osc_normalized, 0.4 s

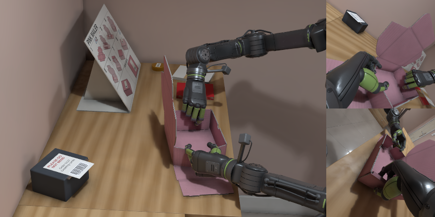R 526 -117 31, 16 4 -99, -1 100 4, 9, tips 15 25 124, 23 50 121, 6 48 65, -10 43 55, -22 42 51. L 537 88 71, 5 -98 -17, -100 -6 2, 29, tips 15 -16 124, 15 -76 125, 6 -43 74, -10 -41 66, -22 -39 59. Base. Camera 748 1317 872, -7 -87 -48, -100 7 3

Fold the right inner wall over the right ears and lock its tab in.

[-0.001, -0.027, -0.013, -0.194, -0.002, -0.002, 0.99, 0.000, 0.000, 0.000, 0.000, 0.008, 0.006, -0.001, -0.004, -0.009, 0.000, 0.000, 0.000, 0.000, 0.000, 0.000, 0.002, 0.002, -0.002, 0.000, 0.000, 0.000, 0.41, -0.005, -0.006, 0.001, 0.000, 0.000, 0.000, 0.000, 0.000, 0.000, 0.000, 0.000, 0.000, 0.000, 0.000, 0.000, 0.000, 0.000, 0.000]
